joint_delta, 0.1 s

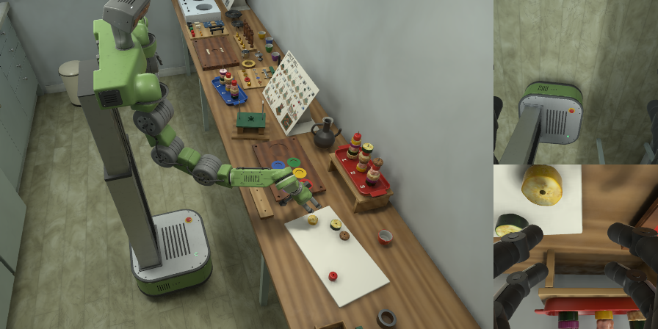R joints 35 10 49 48 52 -97 -101, 628 -456 955, 56 8 -82, -13 99 1, 51, tips 18 -34 147, 18 34 147, -18 33 146, -18 -33 147. L joints 89 30 69 1 137 124 -126, 95 749 1008, 0 0 -100, 100 10 0, 126, tips 18 74 147, 18 -74 147, -18 -74 147, -18 74 147. Torso joints 744. Base. Camera 103 -1303 2141, 20 68 -71, 96 -28 0

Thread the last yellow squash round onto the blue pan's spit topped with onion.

R521552446463490544447499i500500500m500500500r500500500 L500501498500501499500500 B500500500
